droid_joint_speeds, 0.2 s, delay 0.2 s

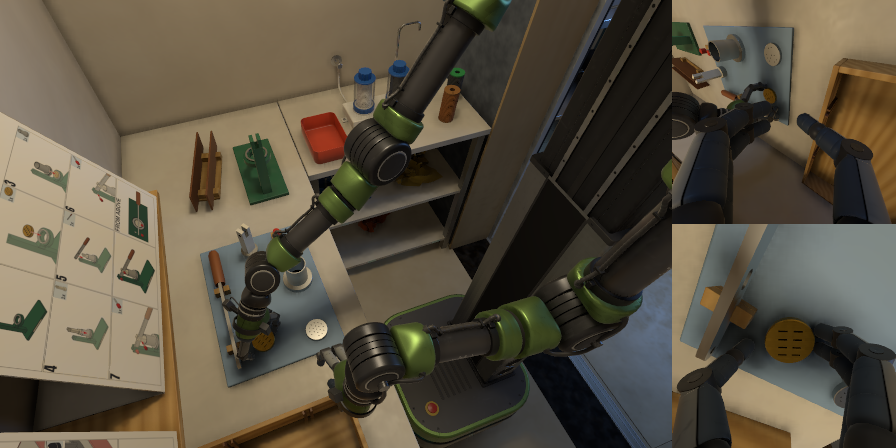R joints -13 29 33 36 -31 126, 622 -61 27, -1 -1 -100, -75 -66 1, 66, tips 0 -42 145, 12 41 146, -12 41 146. L joints -5 -2 105 -7 -92 -82, 498 121 198, 20 -56 -80, 6 83 -56, 28, tips 0 23 145, 12 -22 147, -12 -22 147. Torso joints 811. Base. Camera 553 363 993, -18 -58 -80, -94 33 -2

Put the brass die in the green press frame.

[0.00, 0.00, 0.00, 0.00, 0.00, 0.00, 0.61, 0.000, 0.000, -0.010, 0.000, 0.015, -0.004, 0.000, 0.012, -0.004, 0.00, 0.00, 0.00, 0.00, 0.00, 0.00, 0.77, 0.000, 0.000, 0.000, 0.000, 0.000, 0.000, 0.000, 0.000, 0.000, 0.000, 0.000, 0.000, 0.00]
